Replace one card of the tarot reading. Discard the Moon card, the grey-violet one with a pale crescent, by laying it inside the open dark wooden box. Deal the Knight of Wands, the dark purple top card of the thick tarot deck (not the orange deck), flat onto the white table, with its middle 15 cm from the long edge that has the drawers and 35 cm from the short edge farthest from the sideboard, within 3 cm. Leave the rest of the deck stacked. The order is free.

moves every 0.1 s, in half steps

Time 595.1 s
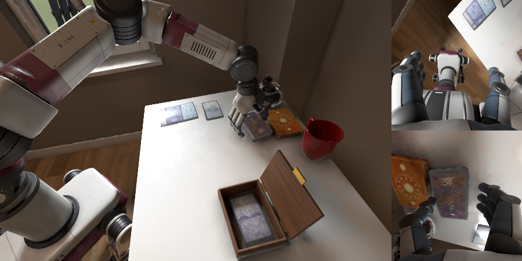C545 R531617372517598506407518467083t500449645i523550647m500550647r477550647e450525372 L414534390500600500580500440126t500576645i523426647m500426647r477426647e346491429

hold
hold
Rt500499500
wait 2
R494500498
R488500496
hold
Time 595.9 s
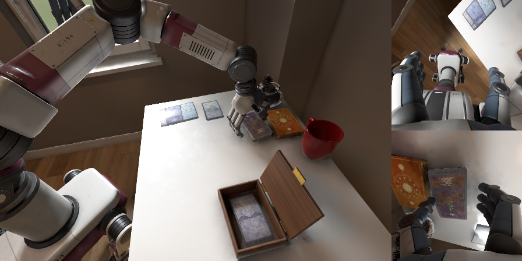C545 R530617371517598506407518467084t500447645i523550647m500550647r477550647e449524373 L414534390500600500580500440126t500576645i523426647m500426647r477426647e346491429

Rt500501500
R500500500
hold
hold
R498500499t500501500
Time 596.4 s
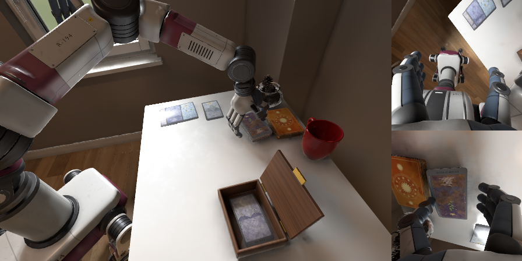C545 R529617371517598506407518467084t500448645i523550647m500550647r477550647e449524373 L414534390500600500580500440126t500576645i523426647m500426647r477426647e346491429

R496500499
R496500499
Rt500501500
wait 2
R497500498t500501500
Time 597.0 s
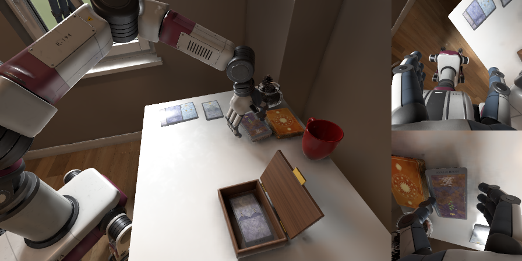C545 R528617371517598506407518467084t500448645i523550647m500550647r477550647e448523373 L414534390500600500580500440126t500576645i523426647m500426647r477426647e346491429

R494500498
R496500499
R498500499
hold
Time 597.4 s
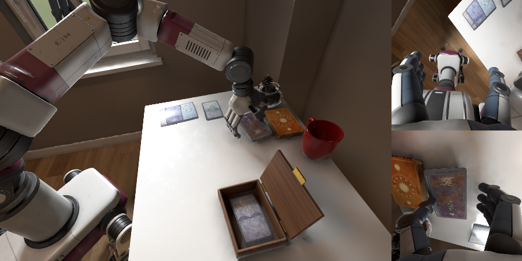C545 R528617370517598506407518467083t500448645i523550647m500550647r477550647e448523373 L414534390500600500580500440126t500576645i523426647m500426647r477426647e346491429

hold
R498500499
R496500499
R497494500
R500488500t500505500i500496500m500496500r500496500
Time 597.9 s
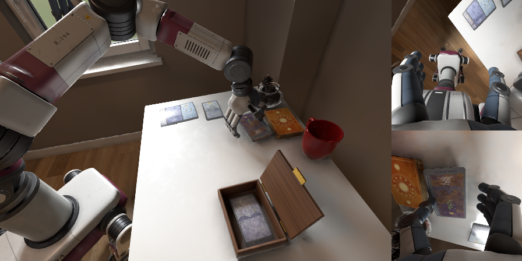C545 R527616370517598506407518467083t500449645i523550647m500550647r477550647e447522373 L414534391500600500580500440126t500576645i523426647m500426647r477426647e346491429

R503488500500500503500t500512500i500489500m500488500r500488500
R506490502498500506500i500489500
R509490504497500508500t500509500i500488500m500488500r500488500
R513488506496500509500t500506500i500495500m500495500r500495500
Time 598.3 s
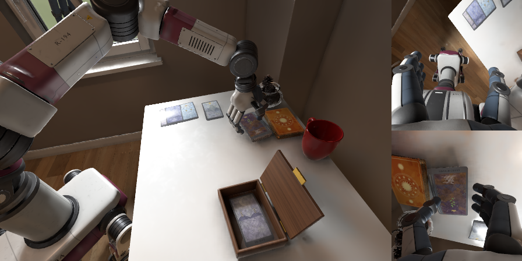C545 R528614371513599505407514467062t500458645i523539647m500539647r477539647e449523372 L414534390500600500580500440126t500576645i523426647m500426647r477426647e346491429

R511488505496500509500i500495500m500496500r500496500
R509492501498500506500t500504500
Rm500497500r500498500
Rm500499500r500499500
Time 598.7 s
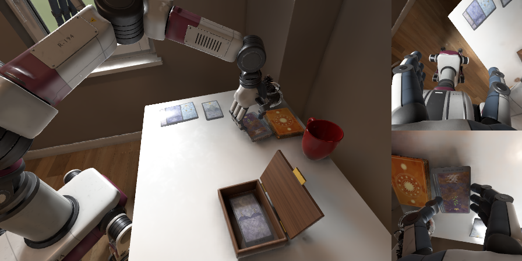C545 R530612371509600503406509467054t500463645i523535647m500534647r477535647e451524371 L414534391500600500580500440126t500576645i523426647m500426647r477426647e346491429

R499500502t500503500i500498500m500498500r500498500
Rt500501500i500500499m500501500r500499500
Rm500501500
Ri500501500
Rr500501500
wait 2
R502504501499498502500
R503508502
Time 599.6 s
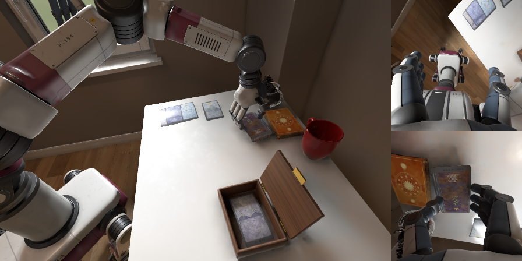C545 R530613372509600503406509466053t500464645i523535647m500535647r477535647e451524371 L414534390500600500580500440126t500576645i523426647m500426647r477426647e346491429

R504510501
R502508501
hold
R500504500
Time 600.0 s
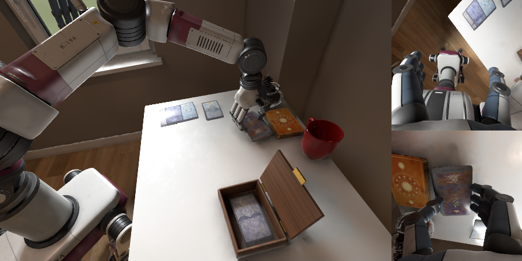C545 R530614372508600503406509466053t500464645i523535647m500535647r477535647e452525371 L414534390500600500580500440126t500576645i523426647m500426647r477426647e346491429

hold
Rm500499500
Rt500504500i500496500m500496500r500496500
Rt500505500i500495500m500495500r500495500
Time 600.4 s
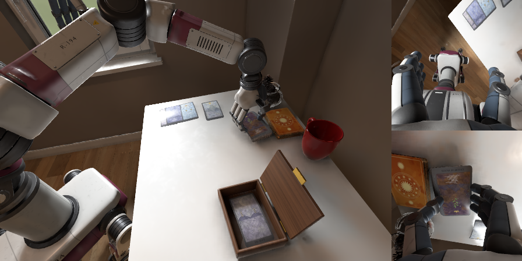C545 R530614372508600503406509466051t500465645i523534647m500534647r477534647e452526371 L414534390500600500580500440126t500576645i523426647m500426647r477426647e346491429

Ri500495500m500495500r500495500
Rt500500499i500495500m500495500r500495500
Ri500499500m500495500r500495500
Rt500501500m500499500r500499500
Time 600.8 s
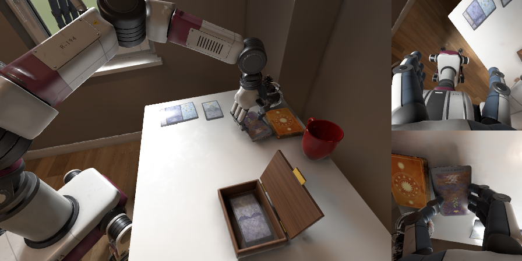C545 R530614372508600503406509466047t500464645i523531647m500529647r477530647e452526371 L414534390500600500580500440126t500576645i523426647m500426647r477426647e346491429

Rt500505499i500498499m500499499r500499499
Rt500509499i500497499m500497499r500498499
Rt500511498i500495499m500496499r500496499
hold
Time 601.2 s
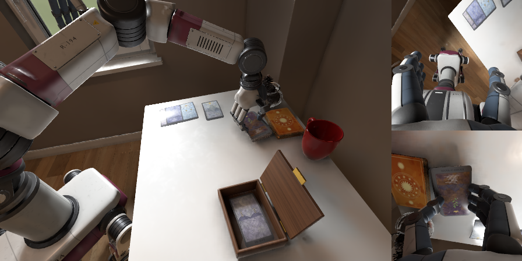C545 R530614372508600503406509466047t500465645i523531647m500530646r477530646e452526371 L414534390500600500580500440126t500576645i523426647m500426647r477426647e346491429

R500500500
hold
R500496500
R500486500
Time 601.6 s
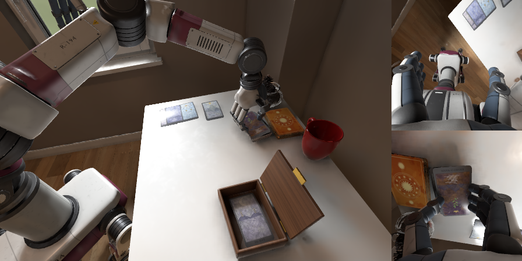C545 R530614372508600503406509466047t500465645i523531647m500530646r477530646e452525371 L414534391500600500580500440126t500576645i523426647m500426647r477426647e346491429

R500474500
R500468500
R500470500
R500482500
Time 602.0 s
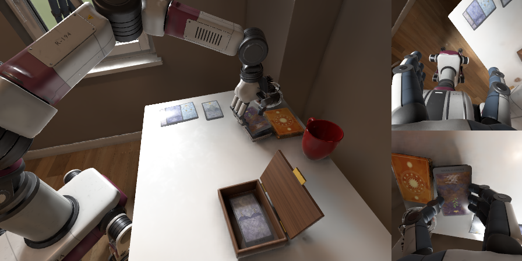C545 R530608372508600503406509466047t500466645i523531647m500530646r477530646e451522371 L414534390500600500580500440126t500576645i523426647m500426647r477426647e346491429

hold
hold
hold
Re507484490
Re512470479
